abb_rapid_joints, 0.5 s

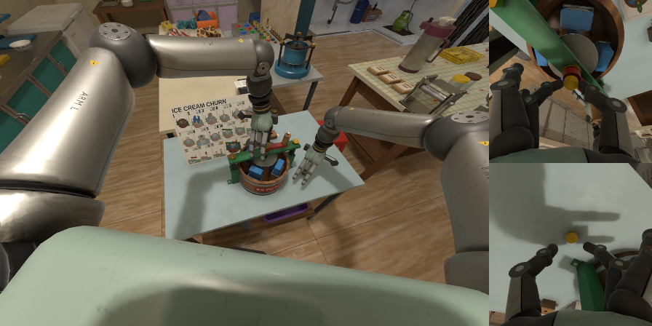R joints 87 27 -121 70 -59 10 -14, 600 -237 55, -3 2 -100, -87 50 3, 40, tips 0 -29 145, 23 102 129, 0 28 147, -23 101 131. L joints 101 11 -107 78 -70 24 -40, 562 -11 244, -12 -19 -97, 94 -34 -4, 22, tips 0 21 145, 23 -78 145, 0 -19 147, -23 -77 146. Torso joints 762. Base. Camera 127 9 736, 55 8 -83, 14 -99 0
T_ROB_R: MoveAbsJ [87.4,27.0,-120.7,70.1,-59.3,9.9,-14.1], vmax, fine, tool0;
T_ROB_R: g_MoveTo 39.8;
T_ROB_R: Set_thumb [0.0,-29.5,144.9];
T_ROB_R: Set_index [23.0,102.3,128.9];
T_ROB_R: Set_middle [0.0,28.0,146.6];
T_ROB_R: Set_ring [-23.0,101.1,130.6];
T_ROB_L: MoveAbsJ [101.5,10.9,-106.7,77.7,-69.8,24.2,-40.5], vmax, fine, tool0;
T_ROB_L: g_MoveTo 22.1;
T_ROB_L: Set_thumb [0.0,21.3,144.9];
T_ROB_L: Set_index [23.0,-77.9,145.3];
T_ROB_L: Set_middle [0.0,-18.5,146.7];
T_ROB_L: Set_ring [-23.0,-77.2,145.6];
Set_torso [762.0];
Set_base [0.0,0.0,0.0];

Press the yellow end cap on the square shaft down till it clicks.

T_ROB_R: g_MoveTo 39.9;
T_ROB_R: Set_thumb [0.0,-29.6,144.9];
T_ROB_R: Set_index [23.0,102.3,128.8];
T_ROB_R: Set_middle [0.0,28.1,146.5];
T_ROB_R: Set_ring [-23.0,103.5,128.3];
T_ROB_L: g_MoveTo 37.3;
T_ROB_L: Set_thumb [0.0,28.1,145.0];
T_ROB_L: Set_index [23.0,-96.4,133.7];
T_ROB_L: Set_middle [0.0,-26.5,146.5];
T_ROB_L: Set_ring [-23.0,-97.6,132.9];
Set_base [0.3,0.0,0.0];
